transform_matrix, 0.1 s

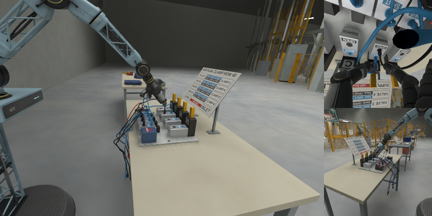R 923 103 1018, 52 23 -82, -29 95 9, 30, tips 0 -29 176, 30 127 155, 0 24 179, -30 124 158. Base. Camera 681 -839 1309, 24 92 -32, 97 -23 5
matrix: -0.804 -0.290 0.519 0.923 -0.194 0.953 0.233 0.103 -0.562 0.087 -0.823 1.018; gripper: 0.030; thumb: 0.000 -0.029 0.176; index: 0.030 0.127 0.155; middle: 0.000 0.024 0.179; ring: -0.030 0.124 0.158
base: 0.000 0.000 0.000

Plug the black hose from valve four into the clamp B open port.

matrix: -0.810 -0.289 0.510 0.891 -0.197 0.953 0.228 0.064 -0.552 0.085 -0.830 1.060; gripper: 0.031; index: 0.030 0.127 0.154; ring: -0.030 0.124 0.157
